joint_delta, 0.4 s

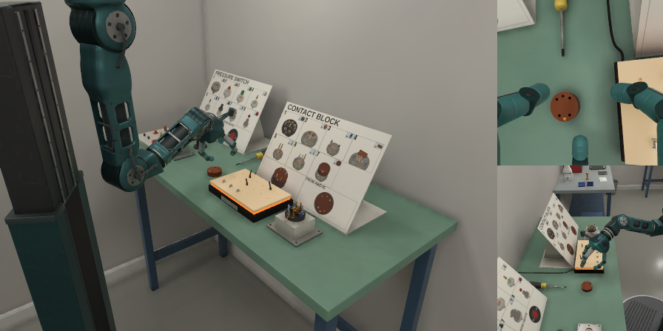R joints -46 -7 117 35 -50 127, 330 342 117, 32 42 -85, -1 -89 -45, 70, tips 0 -44 152, 38 22 153, -38 22 153. Torso joints 811. Base. Camera 288 -900 650, 10 90 -43, 99 -11 -1

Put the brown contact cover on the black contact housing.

R425638431364319708501t500500501i500500500m500500500 B500500500
